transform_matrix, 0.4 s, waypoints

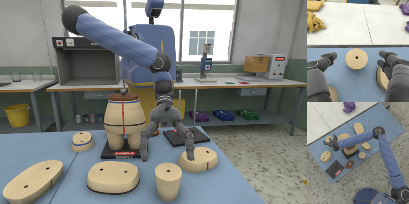R 1020 -304 130, 72 -26 -64, -34 -94 0, 119, tips 0 -72 177, 15 70 178, -15 70 178. Base. Camera 1450 -513 445, -90 34 -29, 35 94 0
matrix: 0.602 -0.339 0.723 1.020 -0.214 -0.941 -0.263 -0.304 0.769 0.004 -0.639 0.130; gripper: 0.119; thumb: 0.000 -0.072 0.177; index: 0.015 0.070 0.178; middle: -0.015 0.070 0.178
base: 0.000 0.000 0.000

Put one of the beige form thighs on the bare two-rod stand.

matrix: 0.601 -0.334 0.726 1.020 -0.213 -0.942 -0.257 -0.304 0.770 0.000 -0.638 0.124; gripper: 0.120; index: 0.015 0.069 0.178; middle: -0.015 0.069 0.178
